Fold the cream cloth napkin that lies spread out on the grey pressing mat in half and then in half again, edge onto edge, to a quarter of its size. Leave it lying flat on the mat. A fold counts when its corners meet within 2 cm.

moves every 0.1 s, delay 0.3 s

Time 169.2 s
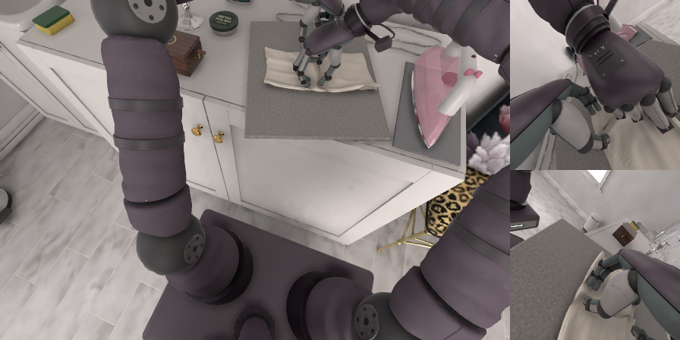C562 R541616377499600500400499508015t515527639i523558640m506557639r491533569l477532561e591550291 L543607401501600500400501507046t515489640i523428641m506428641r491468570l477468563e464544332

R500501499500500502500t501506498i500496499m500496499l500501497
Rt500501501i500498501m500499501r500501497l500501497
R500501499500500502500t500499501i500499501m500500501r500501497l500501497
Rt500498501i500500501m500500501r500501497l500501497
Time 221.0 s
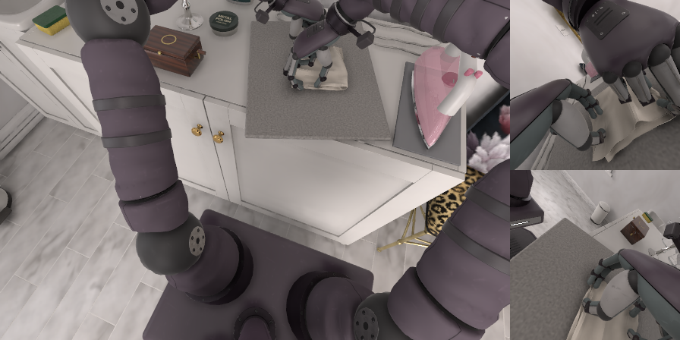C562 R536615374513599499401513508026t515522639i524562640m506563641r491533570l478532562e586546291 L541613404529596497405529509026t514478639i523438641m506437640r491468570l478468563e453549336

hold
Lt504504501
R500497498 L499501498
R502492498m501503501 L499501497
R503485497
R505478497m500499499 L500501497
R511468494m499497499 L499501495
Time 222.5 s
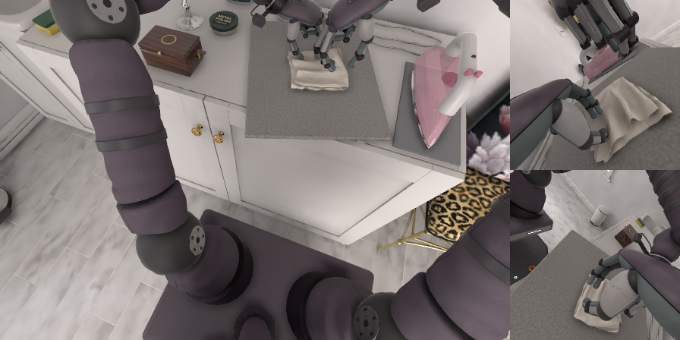C562 R553593368513599499401513508026t515522639i524562640m506563640r491533570l478532562e589541281 L538613400529596498405529509026t515479640i523438641m506437640r491468570l478468563e450546332

hold
hold
Lt501503501
L500501499
L502501501
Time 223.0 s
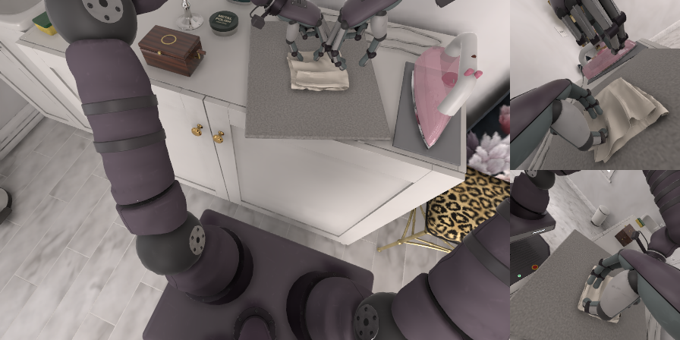C562 R556592368514599499401514508026t515522639i524562640m506563640r491533570l478532562e590541280 L538613399529596497405529509027t515479640i523438641m506437640r491468570l478468563e450546332

L504501503
L505501504
L506501504t499501500
L506501504
L506501504t497500500
L505501504t497500500
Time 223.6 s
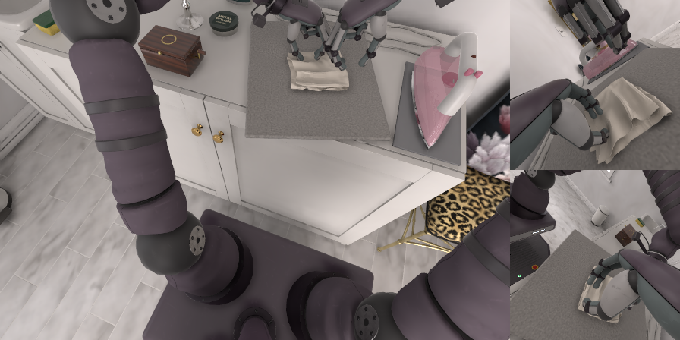C562 R556592368514599499401514508026t515522639i524562640m506563640r491533570l478532562e590541280 L539613400529596497405529509028t518481640i523438641m506437640r491468570l478468563e451547333

L505501503t497500500
L503501502t497500500
Lt497500500
hold
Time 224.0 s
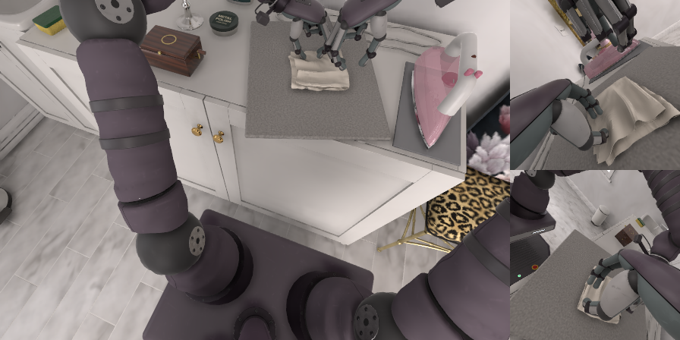C562 R556592368514599499401514508026t515522639i524562640m506563640r491533570l478532562e590541280 L541613402529596497405529509027t516480640i523438641m506437640r491468570l478468563e453548335

Lt498500500
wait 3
Rt502501500i500503501
Rt527514499i502519503m500511504r500499505l500499501
Rt552537487i504559496m500540509r499503534l499498514
Rt556560468i503582477m499580496r495547566l493516545
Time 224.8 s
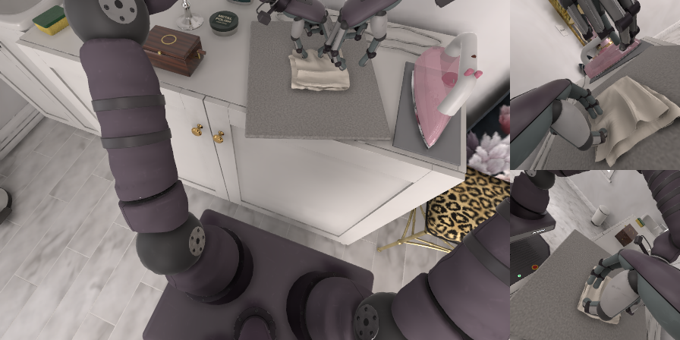C562 R556592368514599499401514508026t515522639i524562640m506563640r491533570l478532562e590541280 L542613402529596497405529509026t515479639i523438641m506437640r491468570l478468563e453548335

Rt530572452i501567472m498583480r491614546l484569552
Rt496562454i499534478m498556475r492622504l480598522
Rt483537473i499512489m498523484r496579473l489580492
Rt489514489i499504496l497536482
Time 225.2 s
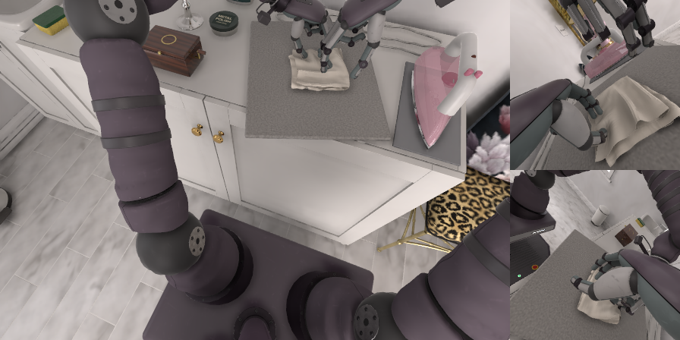C562 R556592368514599499401514508047t580581610i527644624m506640640r486581639l470550610e590541280 L542613402529596497405529509026t515478639i523438641m506437640r491468570l478468563e453548335

Rt501494505i494482515m499482512r500499501l500507494
Rt497477514i488441532m499425520r502458524l501483510 Lt499501500
Rt483460516i489407528m501383485r506397512l508435514
Rt467449504i495417511m503400443r509383460l517407480
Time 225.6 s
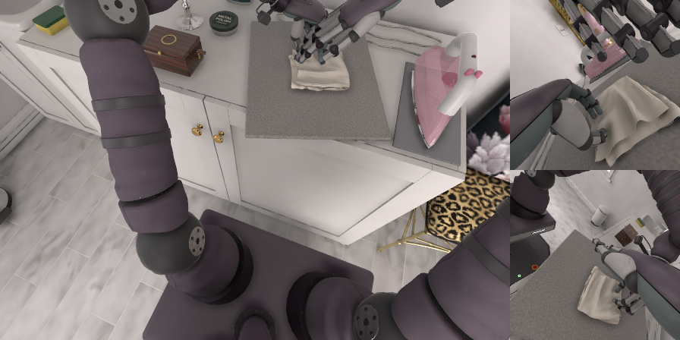C562 R556592368514599499401514508025t566615584i525652618m504659628r482658614l459630603e590541280 L542613402529596497405529509026t515478639i523438641m506437640r491468570l478468563e453548335

Rt466454492i502446496m503451439r507423434l516427449
Ri501479496r503477447l510469453
Rt487486495i500492497
Rt495495498i500496498m500500497l501500493
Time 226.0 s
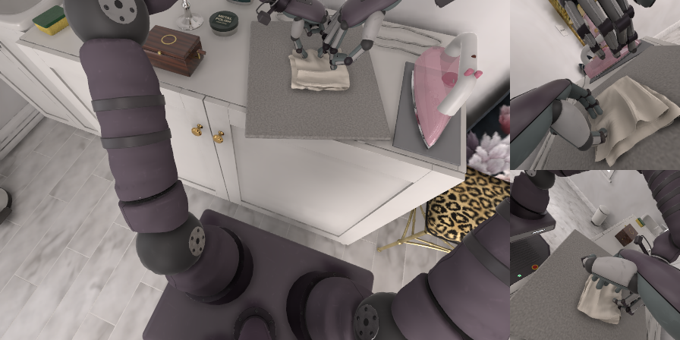C562 R556592368514599499401514508000t535562595i515552644m506536590r491533590l475535588e590541280 L542613402529596497405529509026t515478639i523438641m506437640r491468570l478468563e453548335

R497501501501500500500t497497499l501501495
R490505505502500500500 Lt499501501
R480509510504500499500
R469514516506500499500e495504511
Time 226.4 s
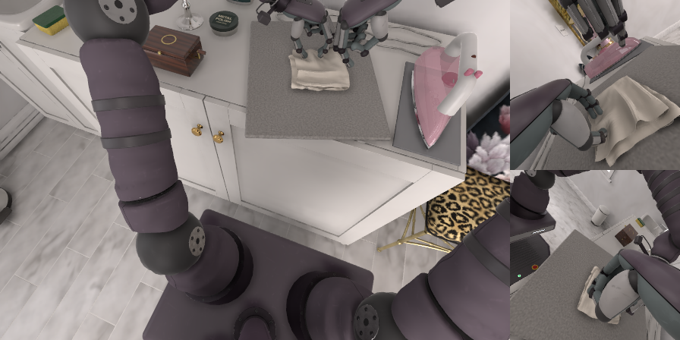C562 R556592368514599499401514508000t523548590i516543641m506535581r491532571l477531565e590541280 L542613402529596497405529509026t515478639i523438641m506437640r491468570l478468563e453548335

R464518519508500500500
R462524520509500500500
R467527517508500500500
R477526511507500500500 Lt500502500
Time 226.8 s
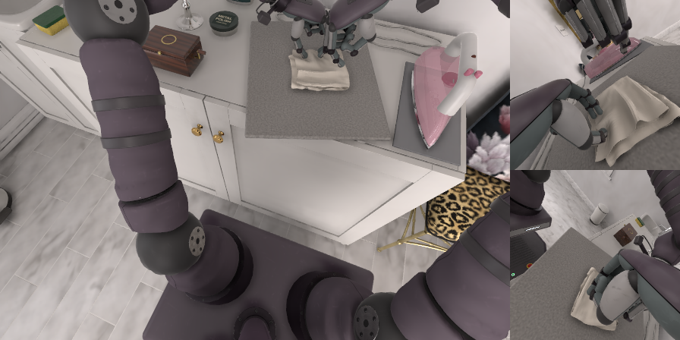C562 R548596372514599504401514508000t522546590i516543640m506535580r491532571l478532563e588542284 L542613402529596497405529509026t515478640i523438641m506437640r491468570l478468563e453548335

R486523506506500500500
R493518503
R496515501503500500500
R498512500
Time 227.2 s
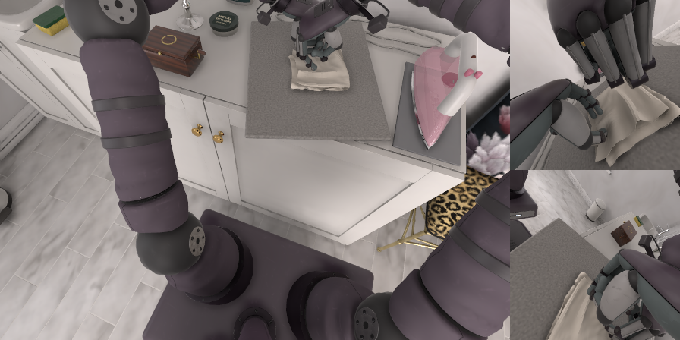C562 R537606379515598513401513510000t522546590i516543640m506535580r491532571l478532563e586543286 L542613402529596497405529509026t515478640i523438641m506437640r491468570l478468563e453548335

R500510499
R500508498 Lt499502500
R501506497
R500503496
